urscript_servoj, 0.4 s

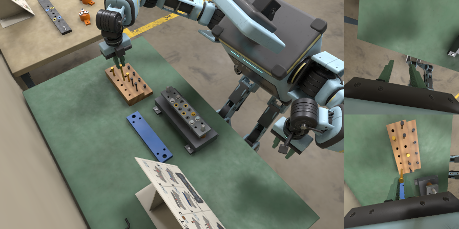R joints 154 45 -107 78 -69 101 -52, 566 -328 215, 0 1 -100, -99 10 0, 12. L joints 145 73 -85 126 112 -108 57, 371 333 173, 0 1 -100, 0 -100 -1, 42. Torso joints 341. Base. Camera 916 437 1028, -35 -44 -82, -76 65 -3
servoj([2.6865, 0.7769, -1.8631, 1.3616, -1.2035, 1.7606, -0.9073]) # right
rq_move(227) # right
servoj([2.5309, 1.2663, -1.4771, 2.2035, 1.9607, -1.8844, 0.9999]) # left
rq_move(157) # left
set_torso([0.341])
set_base([0.000, 0.000, 0.0000])

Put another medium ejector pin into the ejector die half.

servoj([2.7134, 0.6736, -1.8145, 1.4728, -1.1272, 1.7511, -0.6873]) # right
rq_move(255) # right
servoj([2.5289, 1.2668, -1.4785, 2.2049, 1.9593, -1.8824, 0.9999]) # left
set_torso([0.342])
